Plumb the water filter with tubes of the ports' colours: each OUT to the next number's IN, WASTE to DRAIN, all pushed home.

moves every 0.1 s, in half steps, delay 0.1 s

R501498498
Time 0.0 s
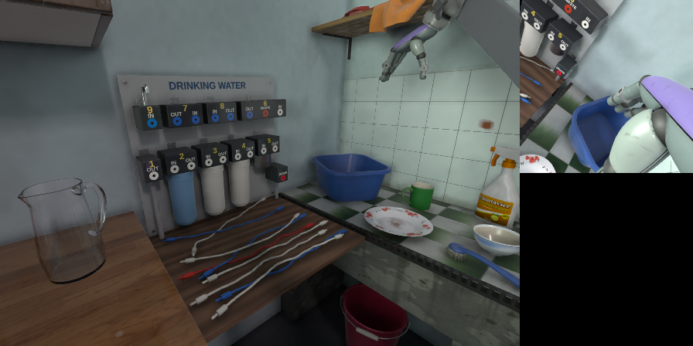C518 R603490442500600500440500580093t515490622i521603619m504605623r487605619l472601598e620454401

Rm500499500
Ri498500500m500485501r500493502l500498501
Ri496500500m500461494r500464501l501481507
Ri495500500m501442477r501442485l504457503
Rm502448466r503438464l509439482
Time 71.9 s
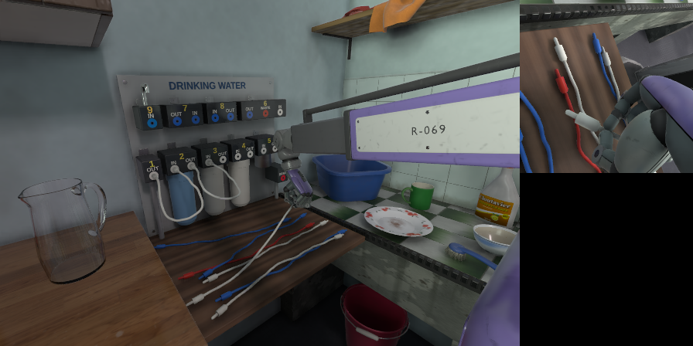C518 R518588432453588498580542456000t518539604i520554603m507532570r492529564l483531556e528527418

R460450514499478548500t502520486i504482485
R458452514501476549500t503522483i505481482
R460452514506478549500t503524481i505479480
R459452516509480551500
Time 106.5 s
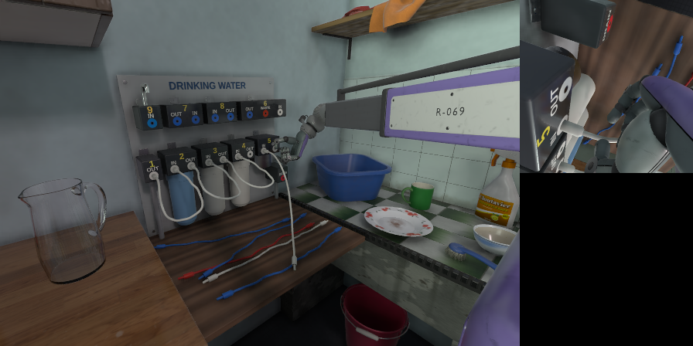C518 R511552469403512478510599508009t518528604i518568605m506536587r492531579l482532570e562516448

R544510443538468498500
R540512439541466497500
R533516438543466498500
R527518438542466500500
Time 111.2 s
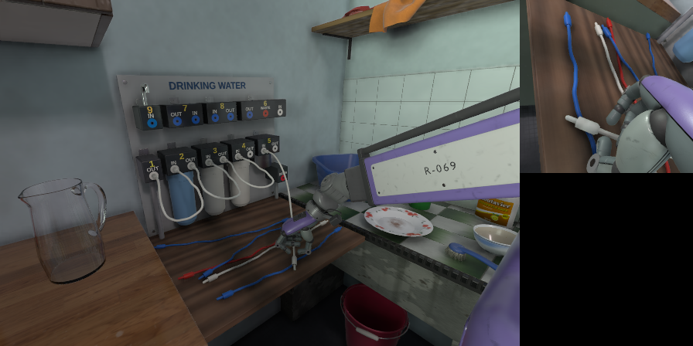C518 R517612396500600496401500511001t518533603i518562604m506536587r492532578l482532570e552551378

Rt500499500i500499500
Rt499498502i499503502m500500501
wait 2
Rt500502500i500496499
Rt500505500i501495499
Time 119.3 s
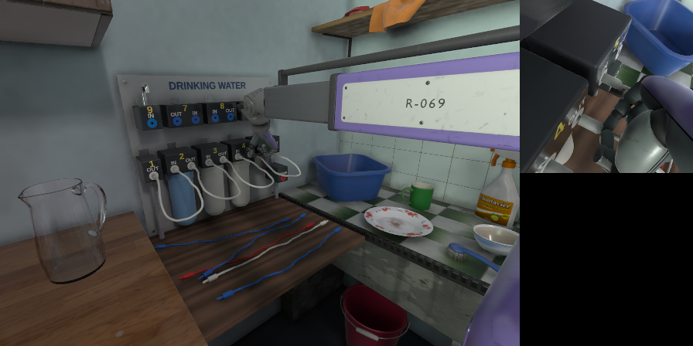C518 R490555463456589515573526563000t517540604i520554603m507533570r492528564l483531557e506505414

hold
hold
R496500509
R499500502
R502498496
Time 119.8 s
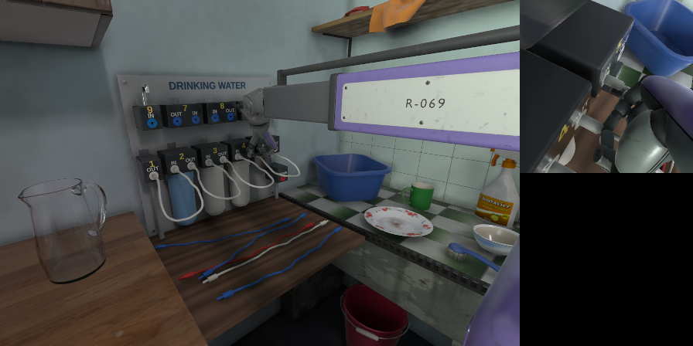C518 R490555463456589515573526563000t517540604i520554603m507533570r492528564l483531557e506505414

R504498495
Rt503521483i505480481
R504498497t503518487i504483485m500499499r499500497l500500499
Rt502513491i503486489l500500498
Rt502515490i503485488l500500499
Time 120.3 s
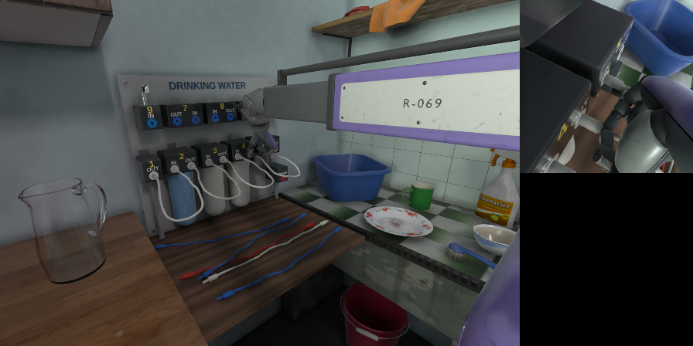C518 R490555463456589515573526563000t518540604i520554603m507532569r492528563l483531555e507504413

Rt502513491i503487490m500500501r500501500l500500502
Rt501504496i501497496m500501508r500501506l501499505
Rt500493501i498509501m499501512r500502512l500499510
Rt500490501i498513502m499504514r499501509l500500511
Rt500488502i497514503m499504511l499502510
Ri499508501m500501503r500501503
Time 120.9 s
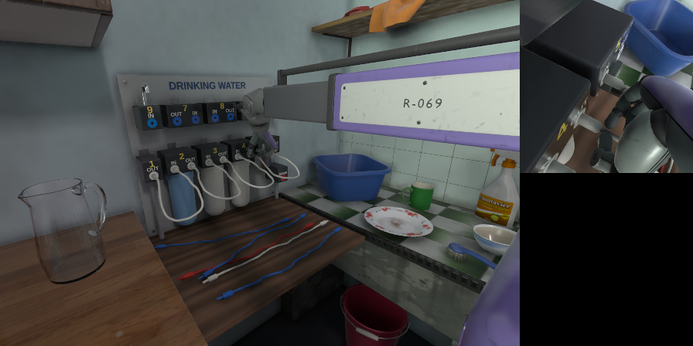C518 R491555462456589515573526563001t518532604i518563605m506534582r492530574l482530565e507504413

Rt500497499i500502500m500501503r500501503l500502504
Rt500500499r500501503
Ri500499500
Rm500501501l500500501
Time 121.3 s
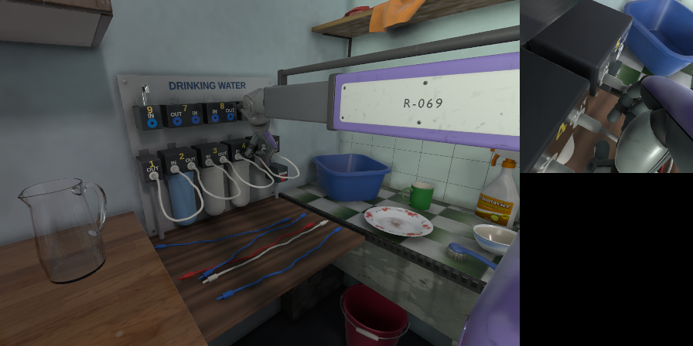C518 R490555462456589515573526563009t518528604i518568605m506536586r491531578l482532570e507504413

R506490496
R514474493
R523466480499496502500
R529470456496488503500
R532482431495478506500
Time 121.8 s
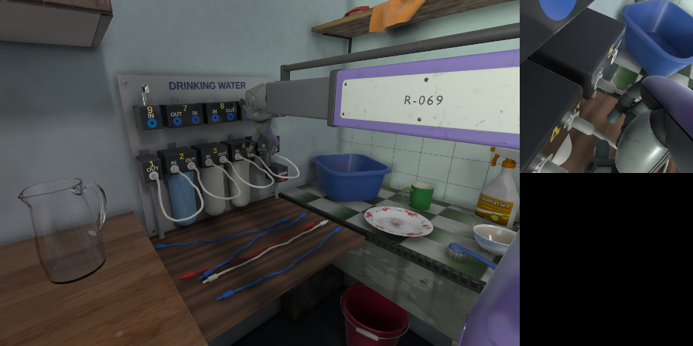C518 R493551460455589513572527564009t518528604i518567605m506536587r491531578l481532570e512500409

R529496414491466509500
R526508408490458511500
R522514406490454511500
R519516407490452511500
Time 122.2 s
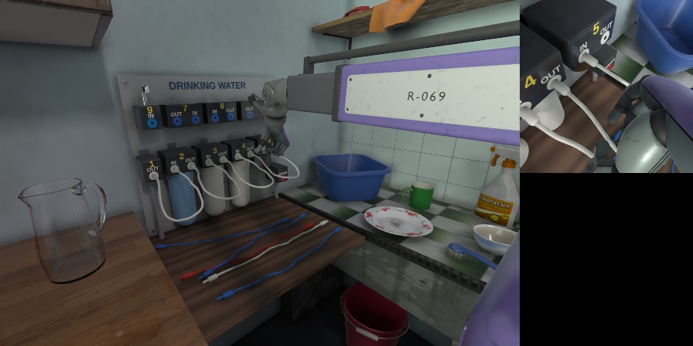C518 R498550442449586497552534578009t518528604i518567605m506536587r491531578l481532570e526500396

R517518408490452511500
R513522411491452509500
R508524413491450509500
R502528415493450510500
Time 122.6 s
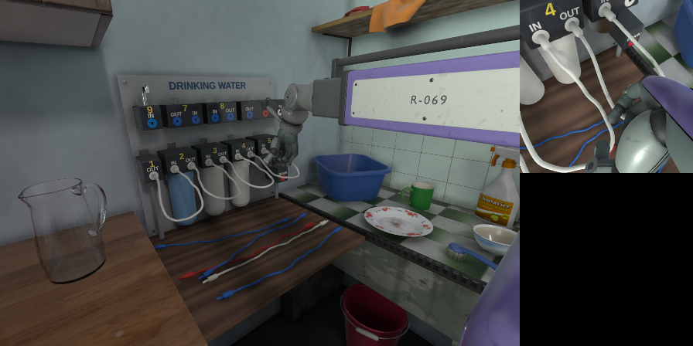C518 R501555422448582474521542589009t518528604i518567605m506536587r491531578l481532570e536504385

R499532418496450509500
R494536420501450507500
R488542422503450508500
R479546426506450507500
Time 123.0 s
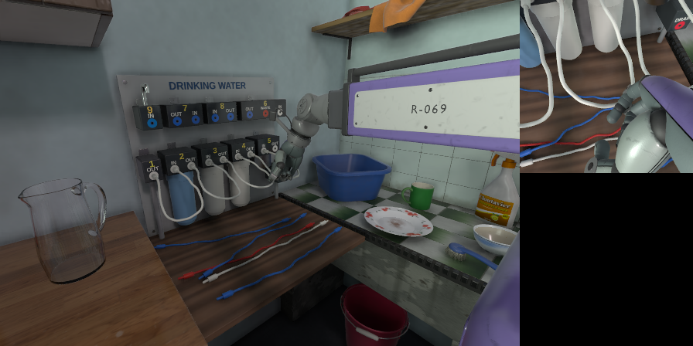C518 R501562404456579456486542589009t518528604i518567605m506536587r491531578l481532570e540512377

R470550433511452505500
R460556439517454506500
R450564448522456506500
R442568459525462507500
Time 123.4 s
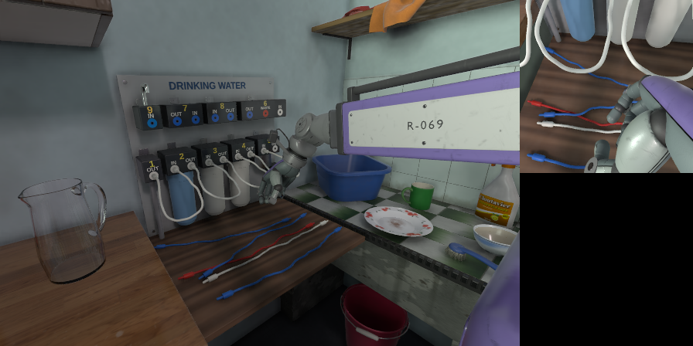C518 R494573390469582451455533583009t518528604i518567605m506536587r491531578l481532570e536522370

R434572471530468507500
R425576485532474506500
R420578496532480506500
R421576503530486507500
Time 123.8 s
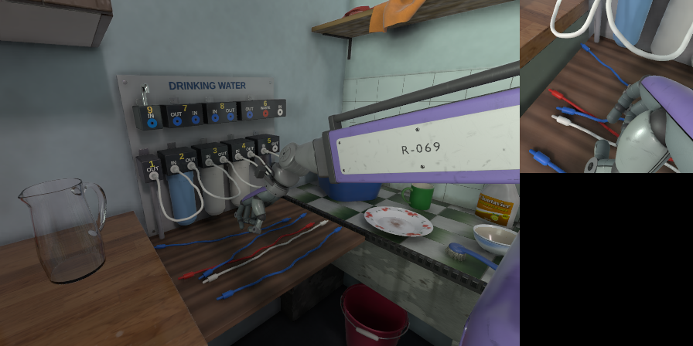C518 R480589385476590463436514575009t518528604i518567605m506536587r491531578l481532570e525536365

R425570509523490507500
R439560513517494506500
R453550511
R471532506
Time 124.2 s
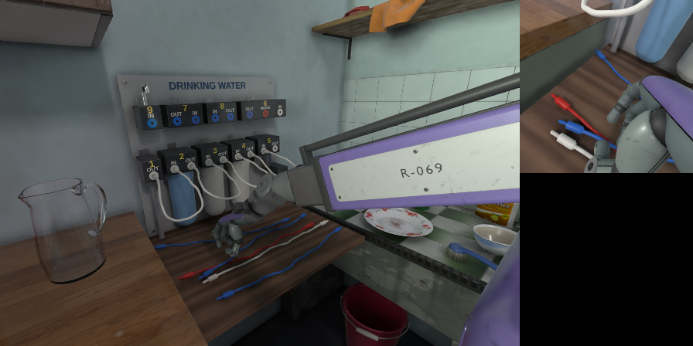C518 R465603387475593475430500572009t518528604i518567605m506536587r491531578l481532570e514548365

R488514503
hold
hold
hold
hold
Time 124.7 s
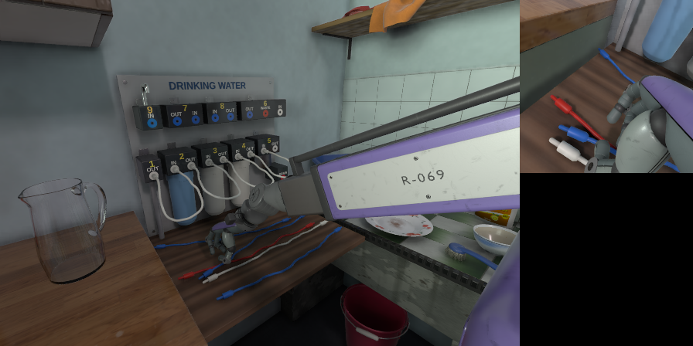C518 R463606388474593475430500572009t518528604i518567605m506536587r491531578l481532570e513550366

R498514499499500502500t500503500i500497500
R496532498496500503500t500505500i501495499
R495542497496500503500
R495540496496500503500t500501499i500498499l501500500
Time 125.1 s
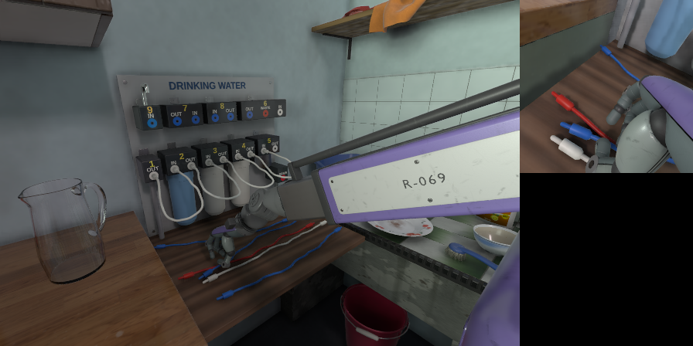C518 R462612388473593474430500572004t518531604i519563605m506536587r491531578l481532570e512555366

R494530495t500507496i501493496m500499497r500499497l501500498
R496522494t500499500i499500500m499500500r500500499l501500501
R497510496t500501500i500498500m500500501l500500501
Rt500498503i499503503r500501501
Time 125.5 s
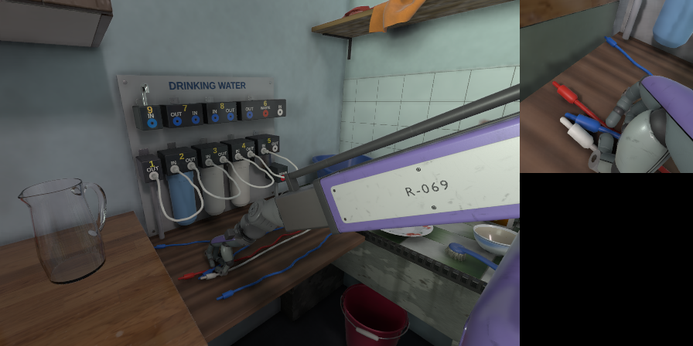C518 R461616387472592473431500572000t518534602i519560602m506536586r491531577l482532570e511560366

Ri499504503
Rt499498502i499505503
Rt499498502i499505504
Rt500502501i500499502
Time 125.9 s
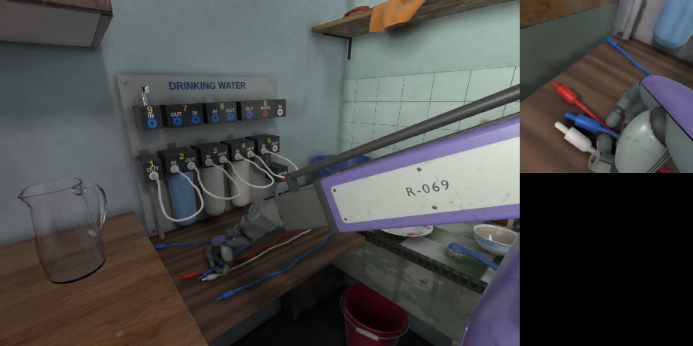C518 R461616387472592473431500572000t518534604i519560603m506536587r492532578l481532570e511559366

Rt499504500i500497501
R499506497t499505500
Rt500504500i500501501
Rt500503500
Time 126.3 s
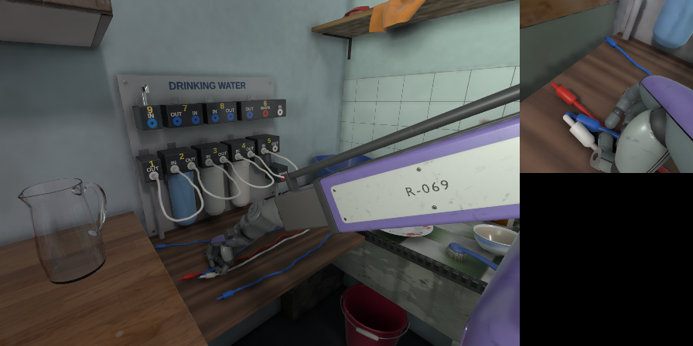C518 R460616387472592473431500572000t518538604i519558603m506536587r492532578l481532570e511559366

hold
Rt500502500
Rt499503500
hold
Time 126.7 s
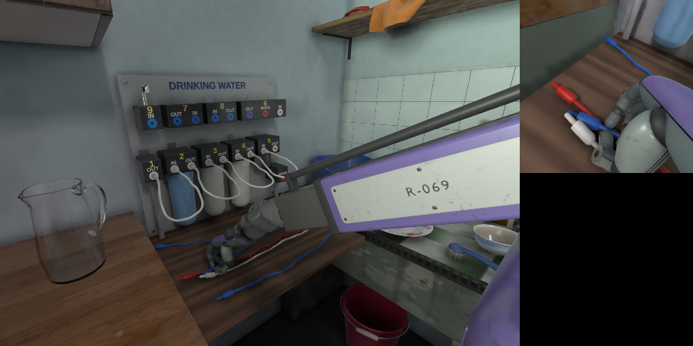C518 R461616387472592473431500572000t518540604i519559603m506536587r492532578l481532570e511559366

hold
Rt500501498i500498500m500500499r500499499
Rt502510492i502489494m500499497r500499496l501500497
Rt503519486i504482488m500498496l502499496
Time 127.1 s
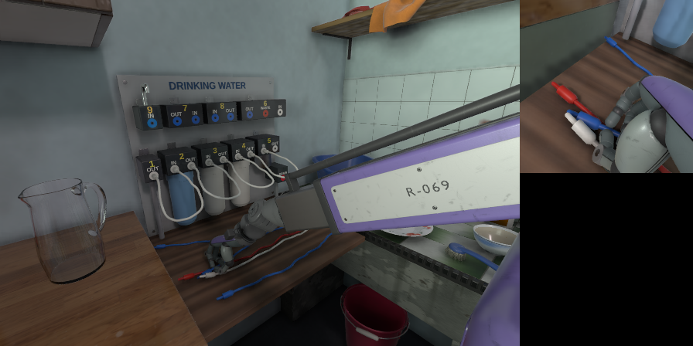C518 R461616387472592473431500572000t518541603i520557602m506536586r492531577l482532570e511560366

Rt503522483i504480485m500498496r500499496
Rm500498496r500499496l502500496
Rm500498496r500499496l502500496
R501496498497500501500m500499496r500499496
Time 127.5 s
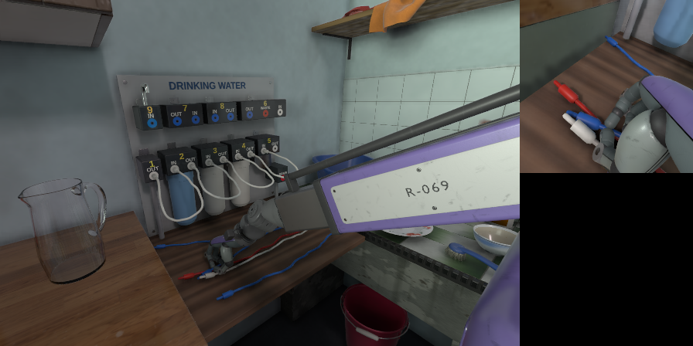C518 R460616387472592473431500572000t518541602i520556602m506533581r492530573l483531564e511560366

R504484495495504502500m500499496r500499496l501499496
R508468488490510502500t503522483i504481485m500499496r500499496l500499496
R514450480481516502500m500499496r500499496
R516444476475520501500m500499496r500499496l500500498
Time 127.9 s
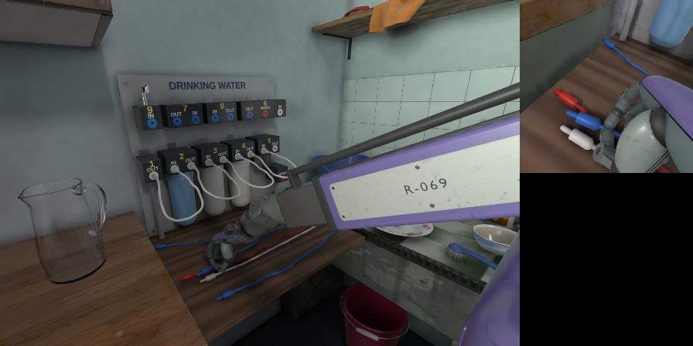C518 R462610384469589468435505576000t518542603i520556602m507532576r492529569l483530560e513555364

R515446478475520501500t504522482i505480484m500499496r500500496l501501498
R512460484481516502500m500500496r500500496
R506478492
Rm500501498r500500497
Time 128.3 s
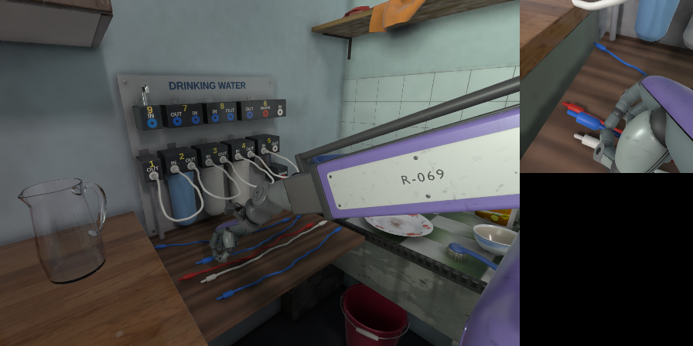C518 R464602380464584460444515582000t518542603i519556603m507532572r492529565l484531557e515547362

Rm500501498
Rt504522481
R503498499498500499500
R504488495493506501500
R506474492485514504500
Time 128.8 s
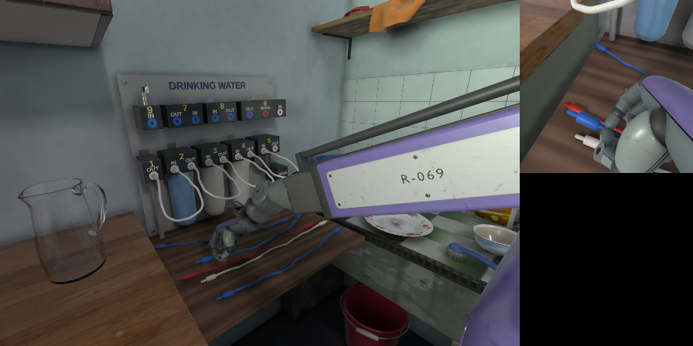C518 R464602380464584459444516582000t518542603i519556603m507533570r492529565l484531557e515547362

R509458486478522505500
R508446484472526507500i505480483
R506436483468530507500
R505430485463532507500
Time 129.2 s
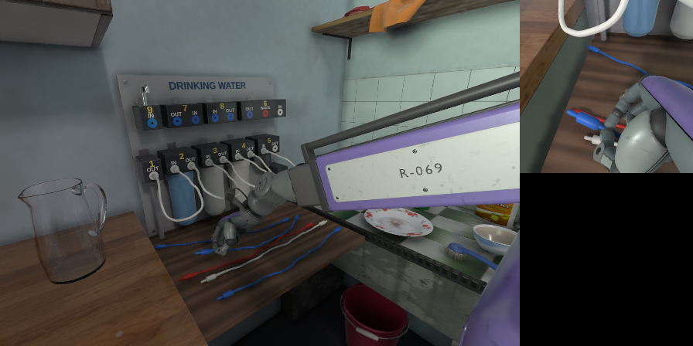C518 R464592377454575453457528586000t518542603i519556603m507533570r492529565l484531557e518539360

R503424488461534508500
R499424493461534508500
R495426496461534508500
R493426501461534508500
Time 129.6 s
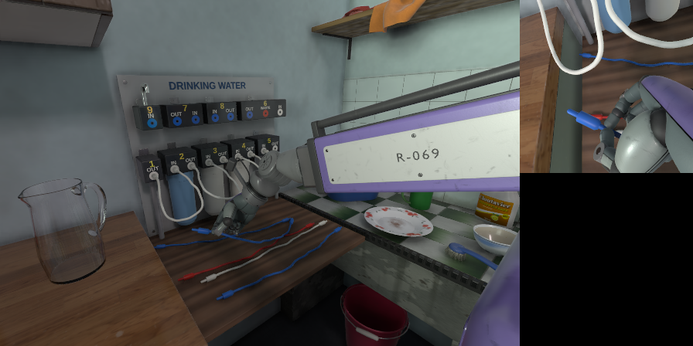C518 R464577375438558448476550583000t518542603i519556603m507533570r492529565l484531557e520528359

R489424506462534506500
R485424508462532506500
R481424513463532509500
R478422518463532509500
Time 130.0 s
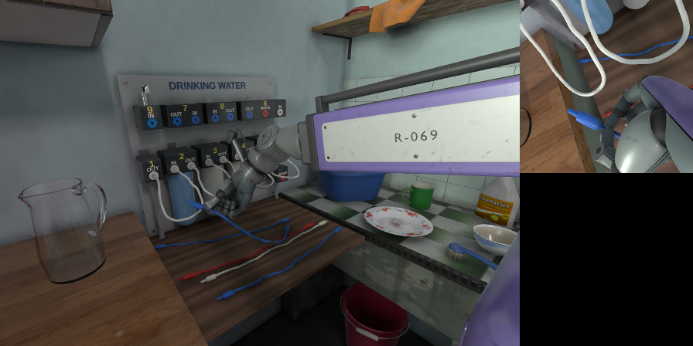C518 R460561376423541451492570571000t518542603i519556603m507533570r492529565l484531557e519517361

R474422523463530509500
R469422528461530508500
R464424534463530509500
R460424539464530510500
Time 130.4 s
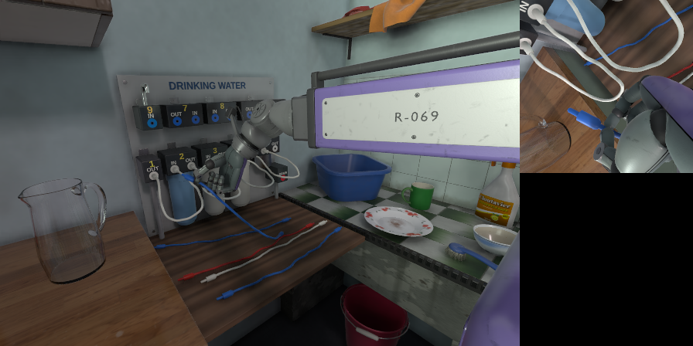C518 R454544382411525461502587550000t518542603i519556603m507533570r492529565l484531557e515507366

R453426544465528508500
R448428549467526509500
R444430553469524510500
R440436558472522509500
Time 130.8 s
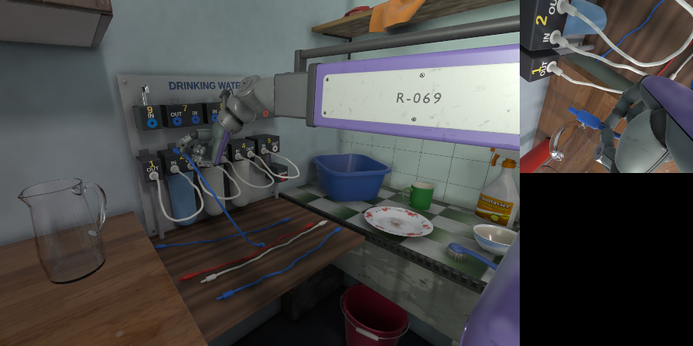C518 R443529391404512475505596527000t518542603i519556603m507533570r492529565l484531557e506497376

R440444558479518508500
R444454553486512507500
R455468545
R468482536497502501500
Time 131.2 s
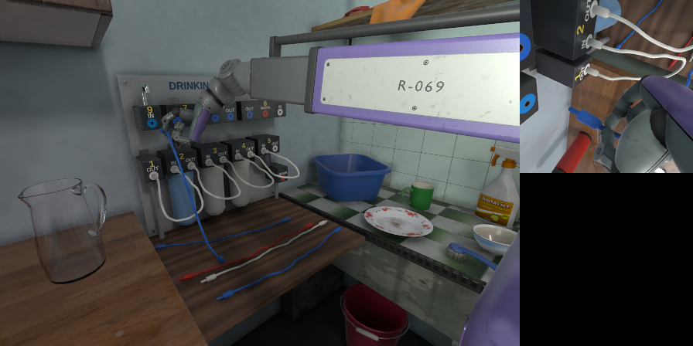C518 R430518403401505484503599512000t518542603i519556603m507533570r492529565l484531557e495490386

R484490521
hold
hold
hold
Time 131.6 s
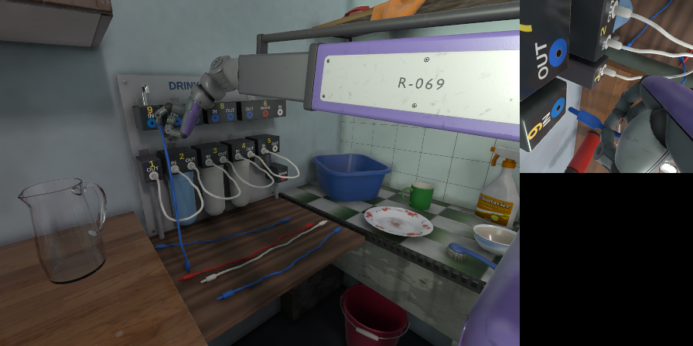C518 R427516407401504484503599511000t518542603i519556603m507533570r492529565l484531557e493489389

R503498499
hold
hold
R500498504505498504500
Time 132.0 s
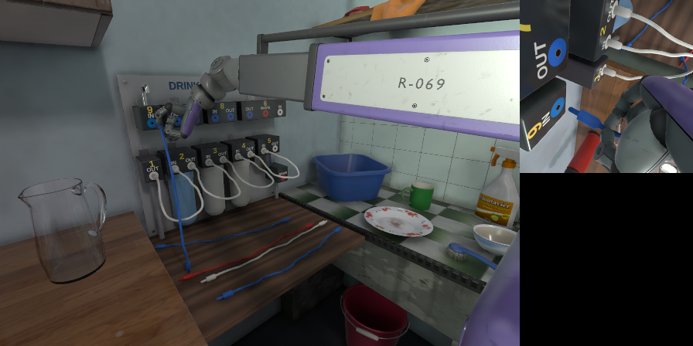C518 R427516407401504485503599512000t518542603i519556603m507533570r492529565l484531557e493489389

R496498509508496506500
R495498511506494505500
R495498511505494503500
R495498511504498502500
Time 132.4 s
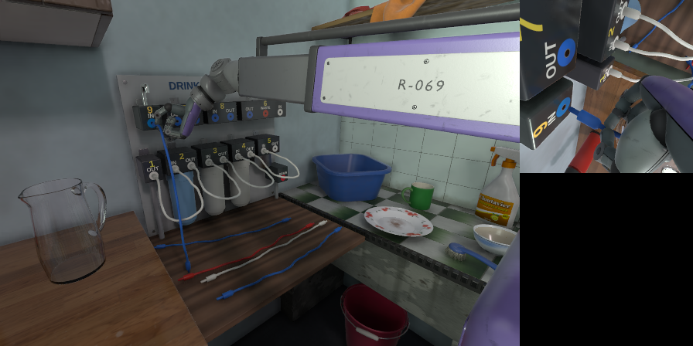C518 R425516409402502481499599516000t518542603i519556603m507533570r492529565l484531557e492491391

R495498511
R494496513
R493496514
R491498515
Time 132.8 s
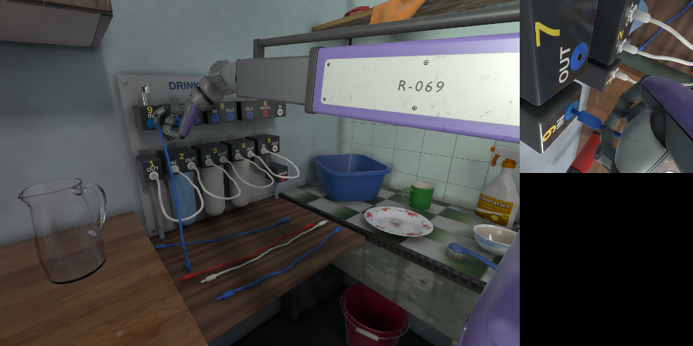C518 R424516411402502481498599517000t518542603i519556603m507533570r492529565l484531557e490491393

R490500517
R489500519
R488500521
hold
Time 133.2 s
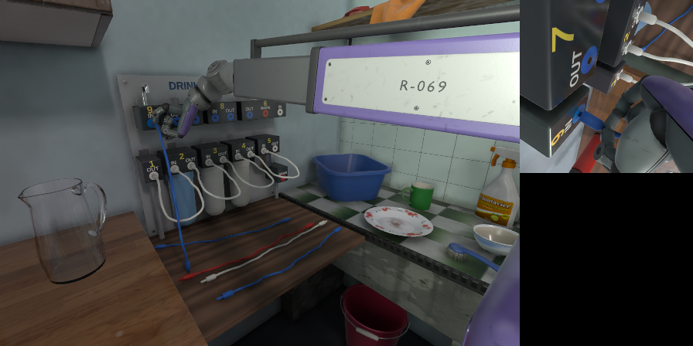C518 R422516413402502481498599517000t518542603i519555602m507533570r492529565l484531557e488491396

hold
Rt504522482i505481484
hold
hold
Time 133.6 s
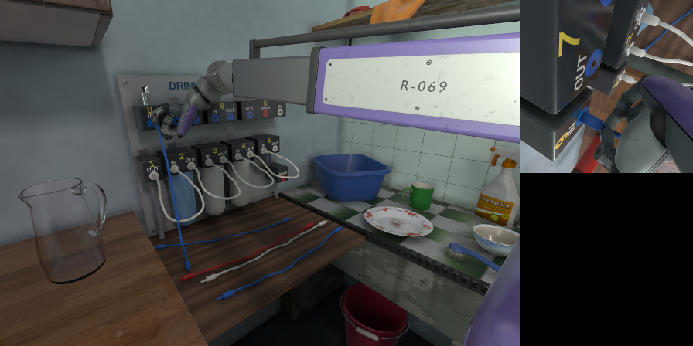C518 R422516413402502481499599517000t518542603i519555602m507533570r492529565l484531557e488491396

R497500507
R501500503
R503498499
R505498498500498500500
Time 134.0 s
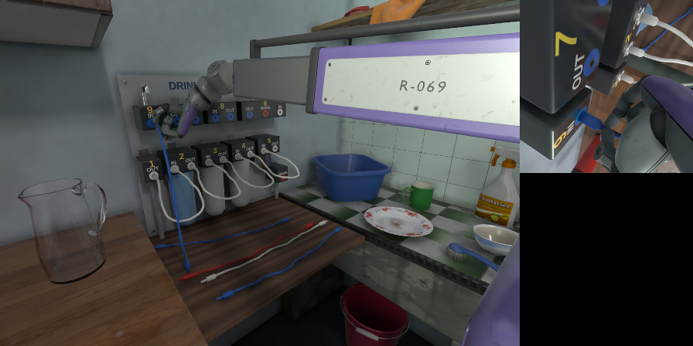C518 R422516413402502482498599517000t518542603i519556602m507533570r492529565l484531557e489491395

hold
hold
R503498499
hold
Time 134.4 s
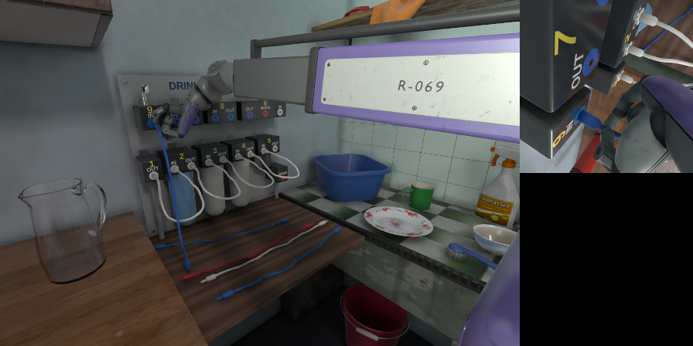C518 R423516413402502481498598517000t518542603i519556602m507533570r492529565l484531557e489491395

Rt504521483i505482485
Rt503518486i504484488m500500501r499500499l500500501
Rt502508495i502494495m500501507r499500503l500500502
Rt499492500i499507501m500502512r499502510l500500508
Rt499487501i498511503m500503513r500501508l499501513
Rt499485502i497513503m499503511
Ri498508502r500501503
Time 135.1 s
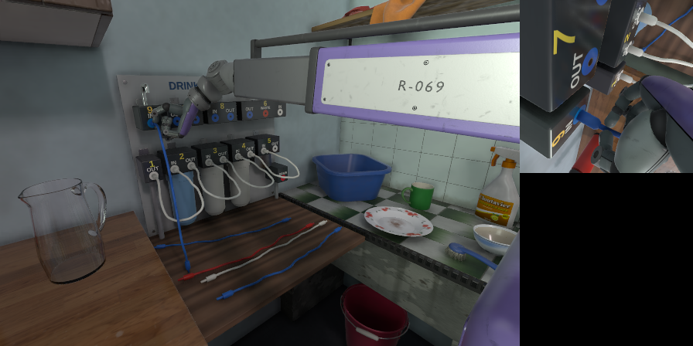C518 R423516413402502481498599517001t517533603i519563604m507535582r492530574l482531566e489491395

Rt500496500i499502500m500501503r500501503
Rt500500499l500501502
Rr499501502
Rt500501500
R514498502
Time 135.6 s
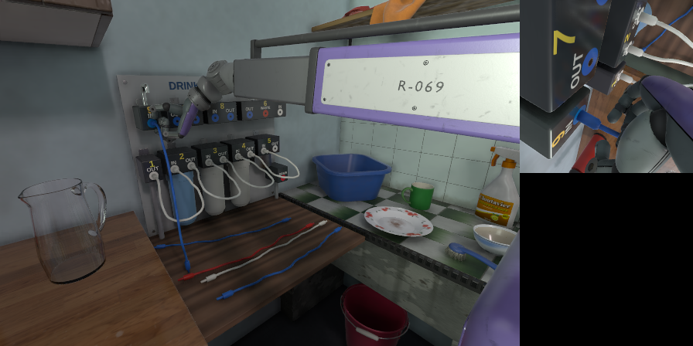C518 R423516413402502481498599517010t517528604i518568605m507536587r491531578l481532570e489491395

R532498506
R551502500506498501500
R562512485518492504500
R567528470531486506500
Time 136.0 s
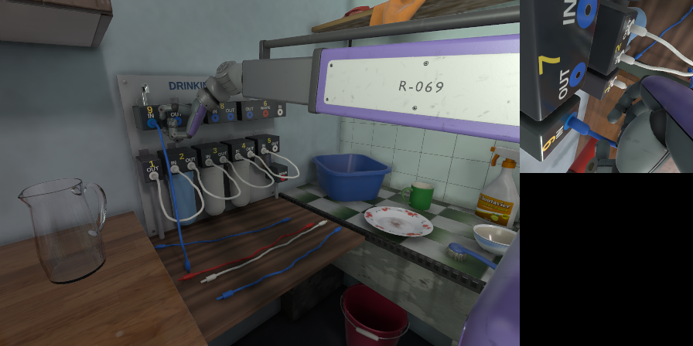C518 R431518412402502479497597523009t517528604i518568605m507536587r491532578l481532570e498492393

R569542457538480504500
R566552449542478504500
R565558447542476504500
R560560447542476504500
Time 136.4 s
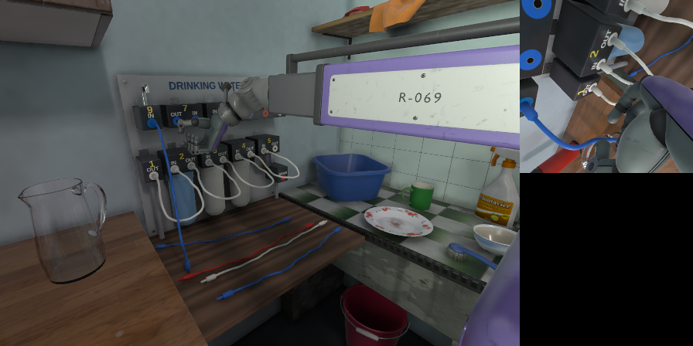C518 R445528402406506465488587548009t517528604i518568605m507536587r491532578l481532570e511503383

R556562447542474504500
R552564450541472502500
R552568451540470499500
R548570454541470497500
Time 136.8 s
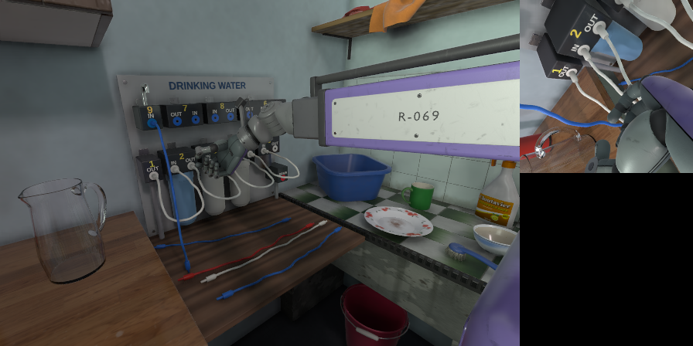C518 R456542391414517451475569568009t517528604i518568605m507536587r491532578l481532570e522515374

R545570455541470497500
R541572460542470495500
R540574461541468493500
R537574464539468492500
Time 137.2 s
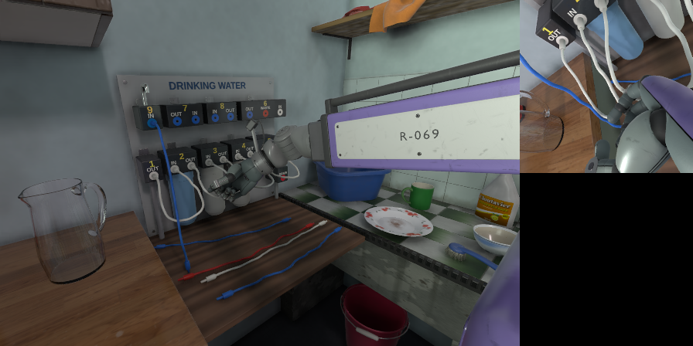C518 R465559382427535442461548579009t517528604i518568605m507536587r491532578l481532570e528525368

R534574465540468490500
R531576468540468490500
R530578470541468488500
R525578474541470488500
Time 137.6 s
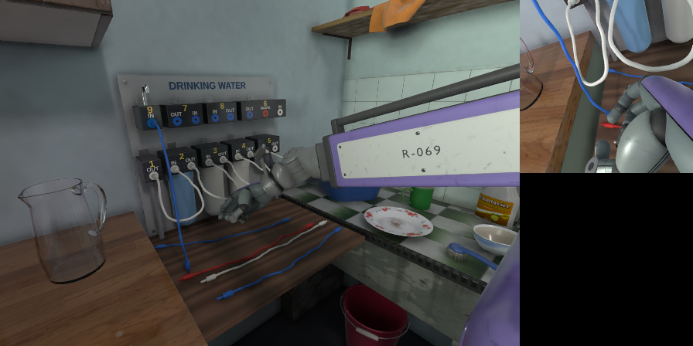C518 R472576375443556440445528579009t517528604i518568605m507536587r491532578l481532570e531534364

R524580476542470486500
R521580479543470485500
R520580481541470484500
R515576483541470484500
